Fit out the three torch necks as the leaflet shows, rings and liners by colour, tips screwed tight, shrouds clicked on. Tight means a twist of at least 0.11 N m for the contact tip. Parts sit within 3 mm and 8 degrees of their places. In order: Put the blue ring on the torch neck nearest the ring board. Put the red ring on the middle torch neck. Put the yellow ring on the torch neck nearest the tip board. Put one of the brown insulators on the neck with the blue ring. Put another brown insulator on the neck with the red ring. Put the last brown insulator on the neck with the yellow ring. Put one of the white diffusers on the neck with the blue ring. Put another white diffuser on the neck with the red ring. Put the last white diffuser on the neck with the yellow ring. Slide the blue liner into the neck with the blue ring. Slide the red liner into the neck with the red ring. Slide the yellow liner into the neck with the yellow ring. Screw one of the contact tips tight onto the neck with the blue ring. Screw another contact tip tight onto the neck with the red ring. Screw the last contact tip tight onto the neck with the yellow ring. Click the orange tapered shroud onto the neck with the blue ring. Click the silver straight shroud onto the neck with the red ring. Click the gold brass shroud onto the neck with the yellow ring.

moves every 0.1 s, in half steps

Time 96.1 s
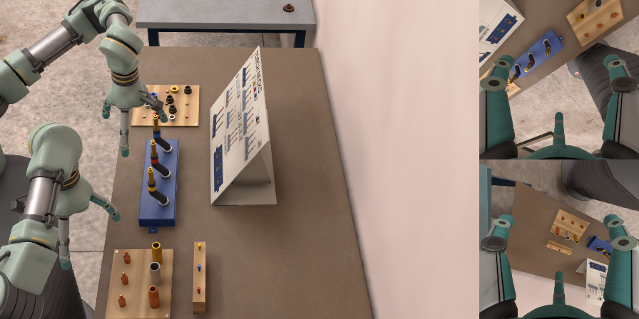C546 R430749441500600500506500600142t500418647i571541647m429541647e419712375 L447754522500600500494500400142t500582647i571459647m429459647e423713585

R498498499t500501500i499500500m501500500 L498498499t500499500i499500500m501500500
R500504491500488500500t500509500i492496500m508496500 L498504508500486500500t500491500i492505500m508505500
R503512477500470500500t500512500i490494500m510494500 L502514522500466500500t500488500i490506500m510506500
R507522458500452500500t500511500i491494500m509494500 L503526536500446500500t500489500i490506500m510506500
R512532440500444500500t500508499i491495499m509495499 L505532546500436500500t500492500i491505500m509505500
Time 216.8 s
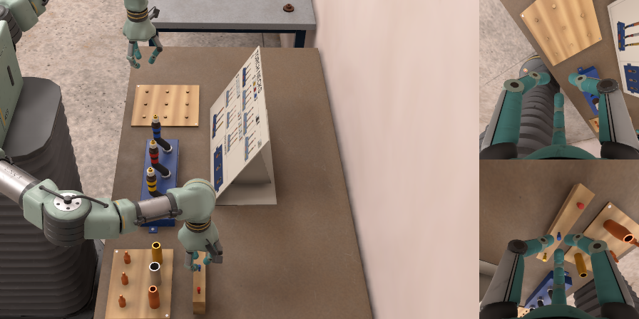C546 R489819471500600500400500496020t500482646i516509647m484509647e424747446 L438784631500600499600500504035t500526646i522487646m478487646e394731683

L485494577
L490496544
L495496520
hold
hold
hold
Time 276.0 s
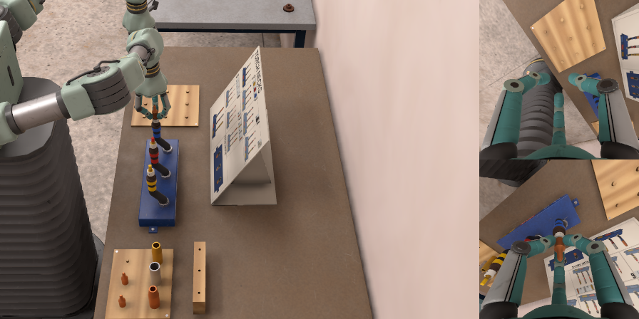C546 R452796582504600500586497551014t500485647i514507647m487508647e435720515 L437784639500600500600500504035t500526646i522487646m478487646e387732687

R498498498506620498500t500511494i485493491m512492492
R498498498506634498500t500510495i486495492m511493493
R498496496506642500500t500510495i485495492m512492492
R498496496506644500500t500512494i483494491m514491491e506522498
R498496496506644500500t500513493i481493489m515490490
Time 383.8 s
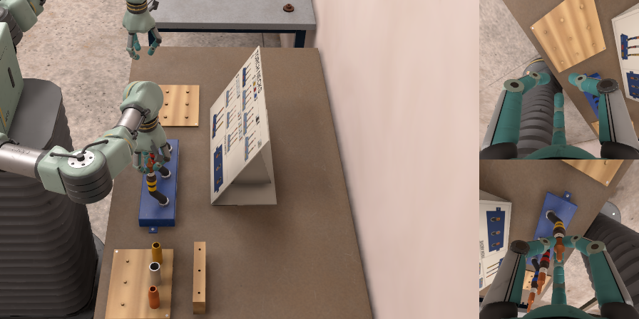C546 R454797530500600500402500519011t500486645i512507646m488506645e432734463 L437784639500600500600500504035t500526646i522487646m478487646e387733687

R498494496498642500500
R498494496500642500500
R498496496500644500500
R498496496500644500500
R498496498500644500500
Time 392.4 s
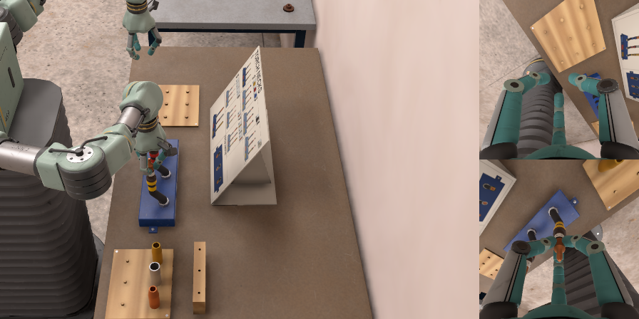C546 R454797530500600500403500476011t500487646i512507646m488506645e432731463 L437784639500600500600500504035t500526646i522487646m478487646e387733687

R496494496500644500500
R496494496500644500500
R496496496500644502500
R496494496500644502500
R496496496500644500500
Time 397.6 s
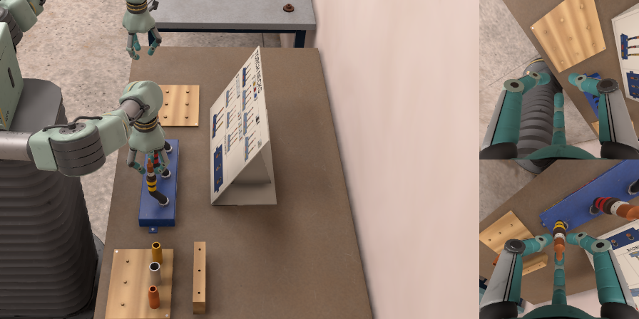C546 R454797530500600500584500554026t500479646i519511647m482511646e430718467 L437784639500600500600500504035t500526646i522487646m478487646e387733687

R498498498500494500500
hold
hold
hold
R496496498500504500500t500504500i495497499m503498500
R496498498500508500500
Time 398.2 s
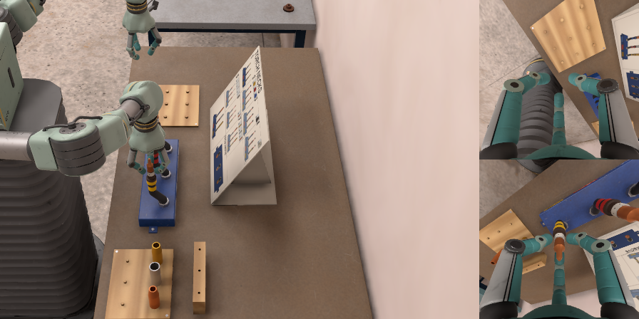C546 R454797530500600500584500555025t500480646i518510647m482511646e430718467 L437784639500600500600500504035t500526646i522487646m478487646e387733687

R496498498500514500500t500504500
R498498498500522500500t500504500i496498500m503498500
R498498498500542500500t500504500i496498500m503498500
R498498498500564500500t500504500m503498500
R498498498500592500500t500501500i499500500m500499500
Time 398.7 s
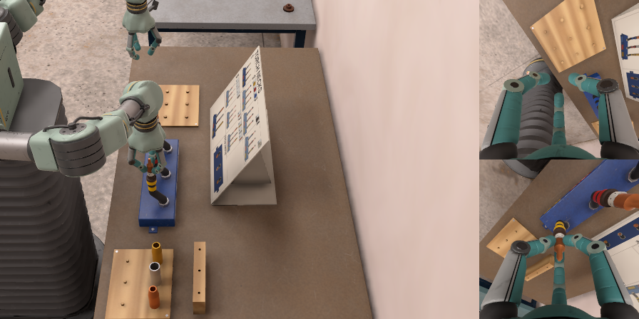C546 R454797530500600500594500534014t500486647i514507647m486508646e430718467 L437784639500600500600500504035t500526646i522487646m478487646e387733687

R498498498500612498500t500505497i492496495m506496496
R500498498500626498500t500511494i484492491m513492492
R498498498500632498500t500515492i480490488m517490490
R498496496502634500500i481492489
R498496496502634500500
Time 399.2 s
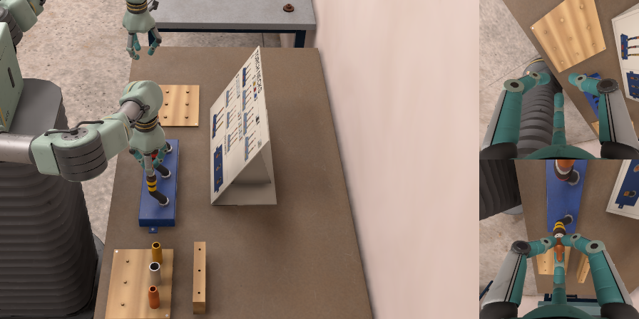C546 R454797530500600500586500450011t500487646i513505646m488507645e430721466 L437784639500600500600500504035t500526646i522487646m478487646e387733687

R498496496500634500500t500513493
R498496496500634500500
R498496496500636500500i481494489
R498496496500636500500
R498496496500634500500
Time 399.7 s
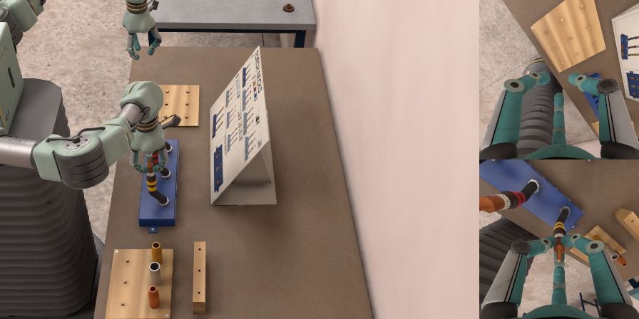C546 R454797530500600500507500400011t500487646i512505646m488507645e431725464 L437784639500600500600500504035t500526646i522487646m478487646e387733687

R496496496500634500500
R496496496500634500500
R496496496498634500500
R496496496498634500500
R496496498500634500500
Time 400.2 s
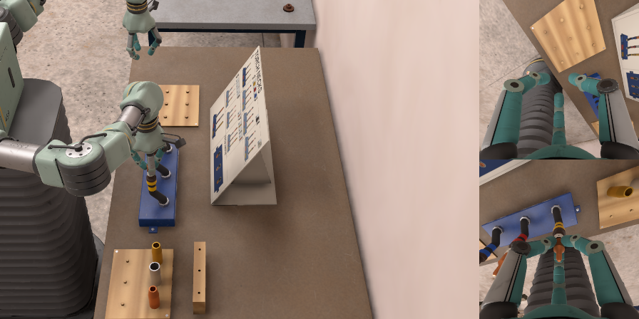C546 R454797530500600500428500431011t500487646i512505646m488507646e432729464 L437784639500600500600500504035t500526646i522487646m478487646e387733687

R496496498500636500500
R496496498500634500500
R496496498500634500500
R496496498500634500500
R496496498500634500500
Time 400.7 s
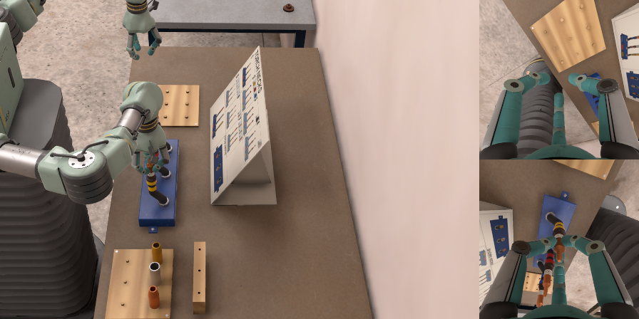C546 R454797530500600500405500531011t500487646i512505646m488507646e432734463 L437784639500600500600500504035t500526646i522487646m478487646e387733687

R496496498500634500500
R496494498500634500500
R498494498500634500500i481495490m516490490
R498496498500634500500
R498496500500634500500
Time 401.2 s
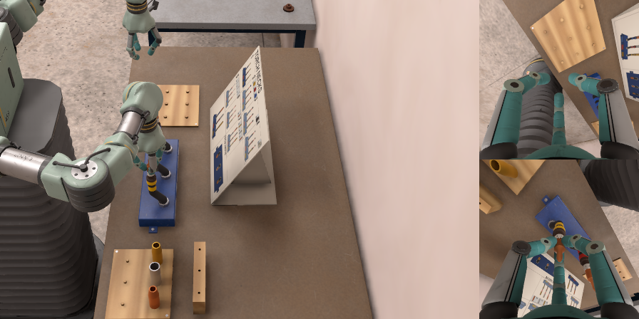C546 R454797530500600500472500596011t500487646i512506646m488507646e433740463 L437784639500600500600500504035t500526646i522487646m478487646e387733687

R498496500500634500500
R498494500500628500500
R498496498500592500500
R498496498500550500500
hold
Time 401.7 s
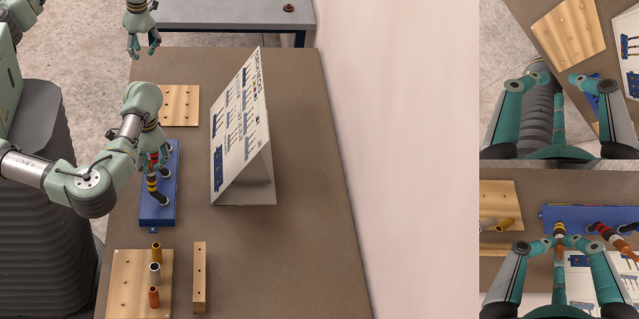C546 R454797530500600500545500589011t500487646i512506646m488507646e433746463 L437784639500600500600500504035t500526646i522487646m478487646e387733687

Rt500510494i483495491m513491491
Rt500508496i486497493m511493494
hold
R500494498500496498500t500504498i493498497m506496497
R500494498500492498500t500501500i500499500m501500500
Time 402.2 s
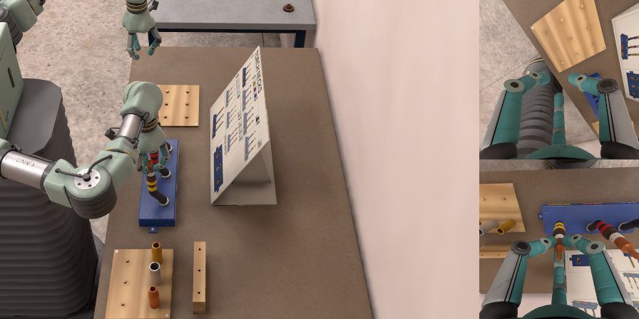C546 R454797530500600500549500587011t500487646i512507646m487507646e433746463 L437784639500600500600500504035t500526646i522487646m478487646e387733687

R500496498500480500500t500499500i501500500m499501500
R498498498500468500500t500498500i502501500m498501500
R498498498500442500500t500497499i502502499m497502499
R496498498500410500500t500495499i504503499m496502500
R496498498500384500500t500495500
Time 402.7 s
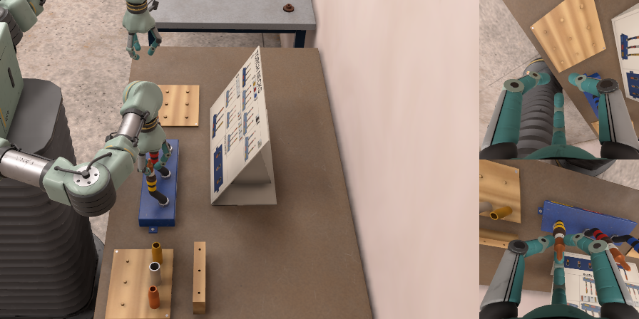C546 R454797530500600500519500598019t500483646i516508646m484509646e433743463 L437784639500600500600500504035t500526646i522487646m478487646e387733687

R496498498500370500500
R498498498500364500500i501501501m498501501
R498498498500362500500
R498498498500362500500
R496498498500362500500
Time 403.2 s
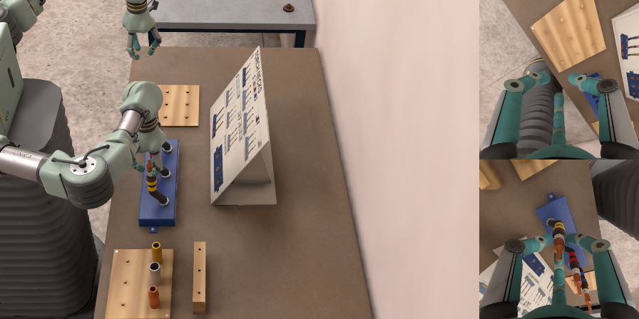C546 R454797530500600500430500571026t500479646i518510647m482511647e432737463 L437784639500600500600500504035t500526646i522487646m478487646e387733687

R498498498500362500500
R498498498500362500500
R498496498500364500500
R498496498500364500500
R498496498500362500500
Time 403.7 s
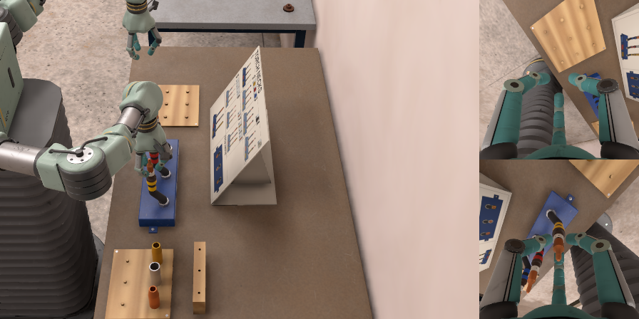C546 R454797530500600500402500480026t500479646i518510647m482511647e432731463 L437784639500600500600500504035t500526646i522487646m478487646e387733687

R498498498500362500500
R498498498500362500500
R496498498500362500500
R498498498502362500500
R498498498500362500500
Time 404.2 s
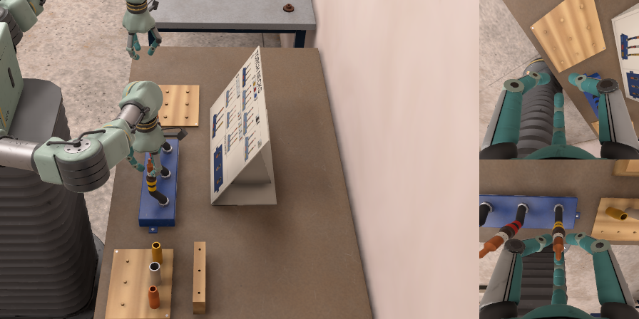C546 R454797530500600500455500410026t500479646i518510647m482511647e431726464 L437784639500600500600500504035t500526646i522487646m478487646e387733687

R498498498500362500500
R498496500500362500500
R496498498500362500500
R498498498500364500500
R498498498500364500500
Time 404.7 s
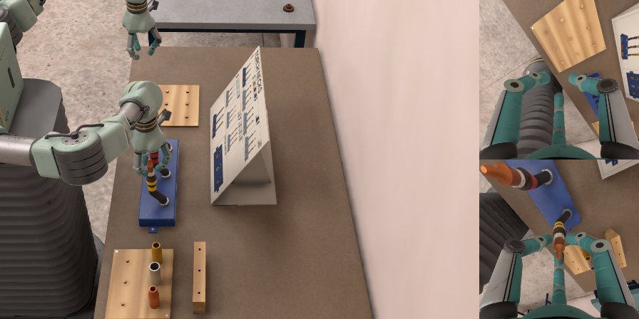C546 R454797530500600500552500414026t500479646i518510647m482511647e430722465 L437784639500600500600500504035t500526646i522487646m478487646e387733687

R498498498500362500500
R498496498500362500500
R498498498500362500500
R498498498500362500500
R498498498500362500500
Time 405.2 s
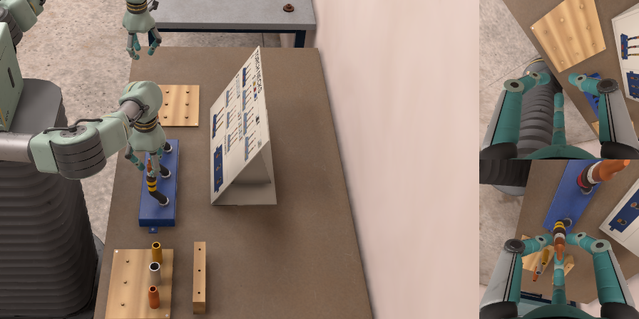C546 R454797530500600500600500507026t500479646i518510647m482511647e430719466 L437784639500600500600500504035t500526646i522487646m478487646e387733687

R498498498500386500500
R496496498500428500500
hold
R498498498
hold
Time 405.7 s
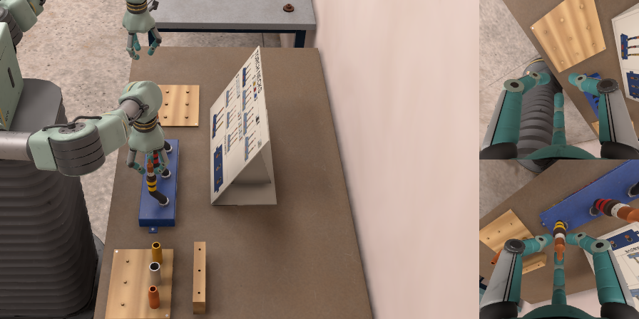C546 R454797530500600500583500555026t500479646i518510647m482511647e430718466 L437784639500600500600500504035t500526646i522487646m478487646e387733687

hold
R498498498500504500500t500503501i496498500m504498500
R498498498500508500500t500504501i495497500
R498498498500514500500t500504500i495497500m505497500
R498498498500522500500t500506500i495498500m505497500
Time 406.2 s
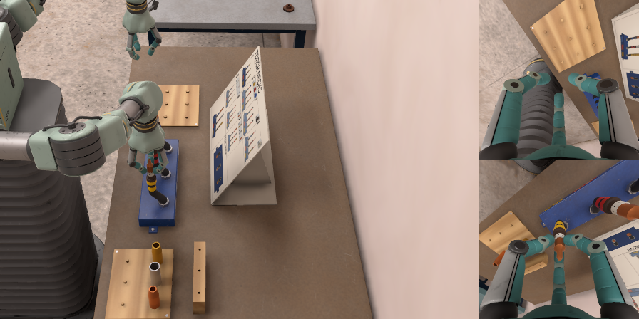C546 R454797530500600500586500551017t500483647i514508647m486508647e430718467 L437784639500600500600500504035t500526646i522487646m478487646e387733687

R496498498500540500500t500506498i493496497m507496497
R496498498500564500500t500512494i485491490m514492491
R498498498500594500500t500508495i488493492m511494493
R498496498500618500500t500506496i489495494m508495495
R498496498500634500500t500509495i486494492m511493493
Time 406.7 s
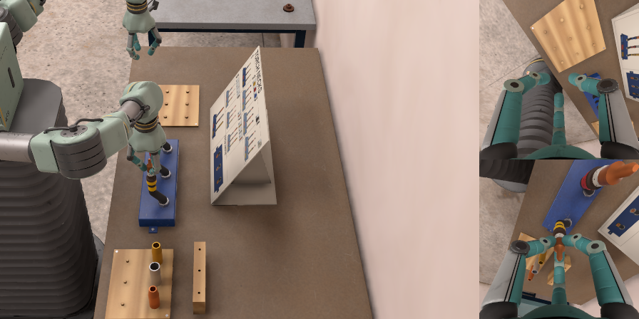C546 R454797530500600500600500504012t500486646i513506646m489507646e430719466 L437784639500600500600500504035t500526646i522487646m478487646e387733687

R498496498500640500500t500514493i480491488m516490489
R498496498500642498500t500517490i476489484m520488485
R498494498500642498500t500519489i474488482m522487484
R498494498500642498500
R498494498502642500500
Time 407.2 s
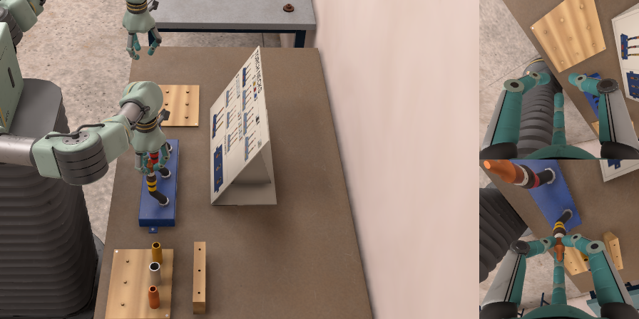C546 R454797530500600500547500412010t500487645i512506646m489506645e431723465 L437784639500600500600500504035t500526646i522487646m478487646e387733687

R498494496502642500500
R498494496500642500500
R498494496500642500500
R498494496498644500500
R498494496500644500500
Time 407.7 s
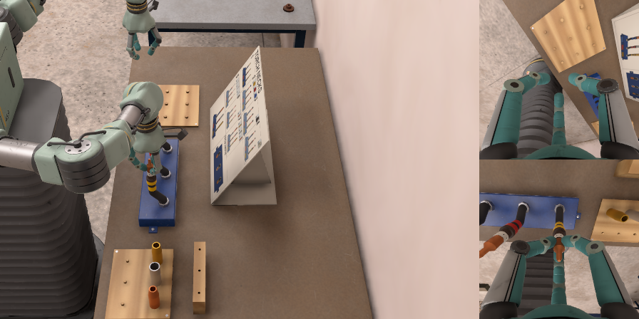C546 R454797530500600500457500410010t500486645i512506646m488506645e431727464 L437784639500600500600500504035t500526646i522487646m478487646e387733687

R496494496500644500500
R496494496500642500500
R496494498500642500500
R496494498500642500500
R496494498500642500500
